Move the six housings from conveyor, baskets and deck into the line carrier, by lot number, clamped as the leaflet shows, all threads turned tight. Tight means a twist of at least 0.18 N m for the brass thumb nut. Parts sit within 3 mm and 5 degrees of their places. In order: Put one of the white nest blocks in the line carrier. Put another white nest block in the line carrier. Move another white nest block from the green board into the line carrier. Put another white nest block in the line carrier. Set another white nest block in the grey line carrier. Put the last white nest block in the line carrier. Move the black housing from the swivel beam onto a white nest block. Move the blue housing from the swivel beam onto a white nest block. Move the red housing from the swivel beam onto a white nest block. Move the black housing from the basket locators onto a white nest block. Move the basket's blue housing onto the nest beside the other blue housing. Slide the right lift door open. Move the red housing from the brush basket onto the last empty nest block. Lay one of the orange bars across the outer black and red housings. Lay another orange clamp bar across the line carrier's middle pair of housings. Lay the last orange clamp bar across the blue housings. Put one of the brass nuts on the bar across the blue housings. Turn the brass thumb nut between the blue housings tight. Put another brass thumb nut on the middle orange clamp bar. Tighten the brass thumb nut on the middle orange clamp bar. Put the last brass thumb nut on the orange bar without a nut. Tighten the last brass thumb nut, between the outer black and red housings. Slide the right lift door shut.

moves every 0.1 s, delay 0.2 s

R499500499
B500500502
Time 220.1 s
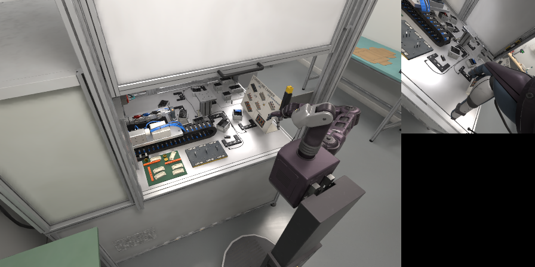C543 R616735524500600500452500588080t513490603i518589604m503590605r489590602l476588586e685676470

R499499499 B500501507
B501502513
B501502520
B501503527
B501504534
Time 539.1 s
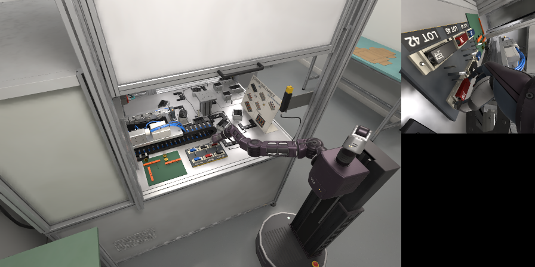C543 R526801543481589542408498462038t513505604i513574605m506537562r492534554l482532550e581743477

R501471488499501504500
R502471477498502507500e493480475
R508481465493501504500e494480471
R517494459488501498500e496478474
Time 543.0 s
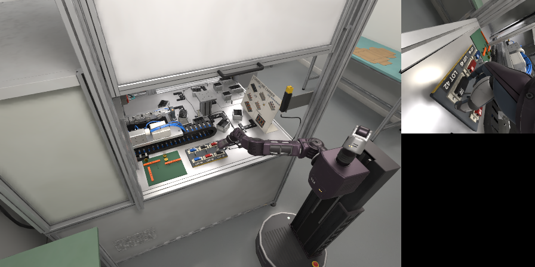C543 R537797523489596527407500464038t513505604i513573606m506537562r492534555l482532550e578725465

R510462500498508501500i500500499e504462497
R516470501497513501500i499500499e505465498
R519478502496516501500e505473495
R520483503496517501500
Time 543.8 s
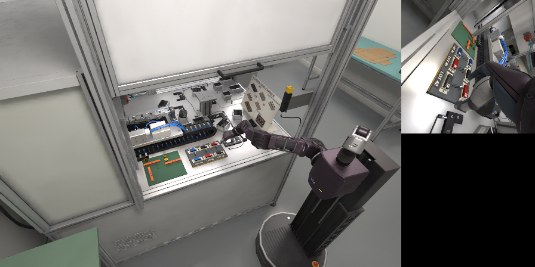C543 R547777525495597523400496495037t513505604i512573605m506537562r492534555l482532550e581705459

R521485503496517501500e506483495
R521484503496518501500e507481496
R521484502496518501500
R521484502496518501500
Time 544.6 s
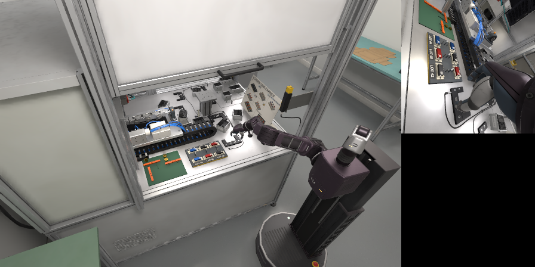C543 R564765527499599512411494545037t513505604i512573605m506537562r492534555l482532550e586692454

R522484503496518501500e512481498
R521484503496518501500
R521485503496517501500
R520486502496516501500
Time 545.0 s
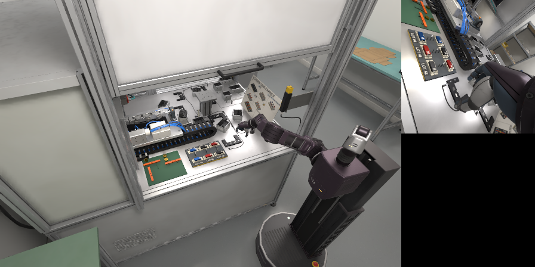C543 R571760528500600507423495563037t513505604i512573605m506537562r492534555l482532550e589687453

R517488501496514501500
R513490501497511501500
R508494500499507500500
R504497500
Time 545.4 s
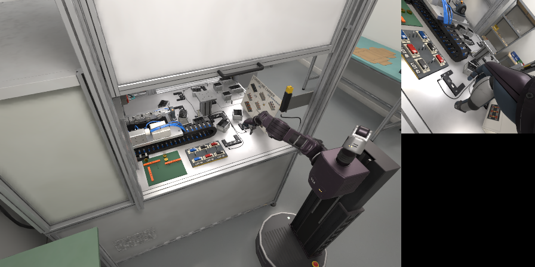C543 R579754529499600501440498580037t513505604i512573605m506537562r492534555l482532550e595679452

hold
hold
hold
B505499501
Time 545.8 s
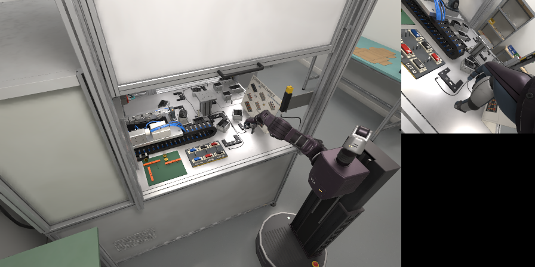C543 R581753529499600501444499583037t513505604i512573605m506537562r492534555l482532550e595679452

B514496502
B525493503
B534491504
B543489506
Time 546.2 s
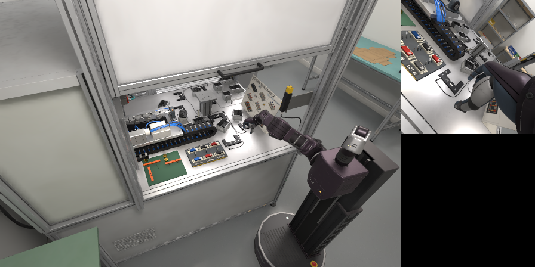C543 R577752529498600501444499583037t513505604i512573605m506537562r492534555l482532550e592679451

B550487507
R500499498 B556485508
B561484508
B564484508
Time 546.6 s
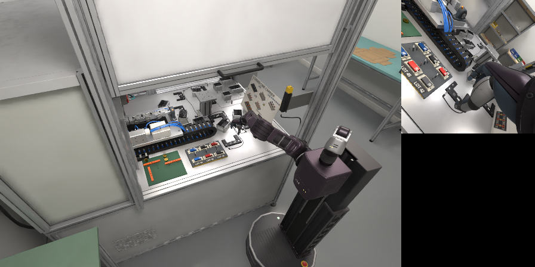C543 R554753527499600501442499581037t513505604i512573605m506537562r492534555l482532550e573679450

B565483509
B564483509
B561484508
B558485508
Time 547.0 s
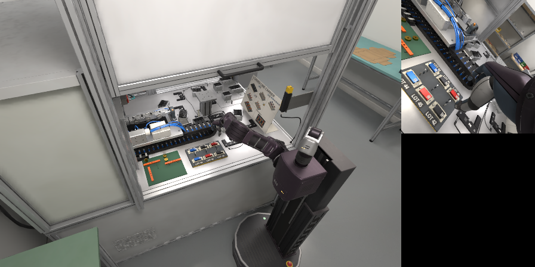C543 R522753523499600501440499580037t513505604i512573605m506537562r492534555l482532550e544679447

B554486508
B547488506
B539490505
B530492504
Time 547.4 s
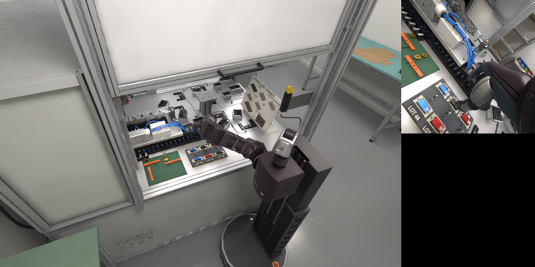C543 R491753518499600501438499578037t513505604i512573605m506537562r492534555l482532550e512679442

B520495503
B510497502
hold
hold
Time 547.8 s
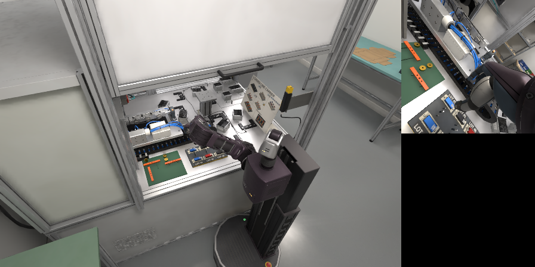C543 R481753516499600501437499578037t513505604i512573605m506537562r492534555l482532550e502679440

hold
hold
R499501498t500501500i500498500
R494504496500497500500t500512500i500487500
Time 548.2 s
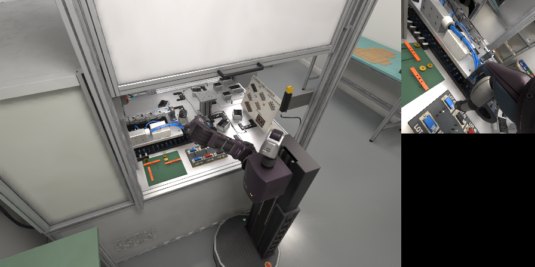C543 R481753516499600500437499578037t513505604i512573605m506537562r492534555l482532550e502679440

R488508492500492500500
R481513487500488500500t499511500i500488500
R475518484500485500500t500508500i501495500
R470521481500483500500t500501500i501497500
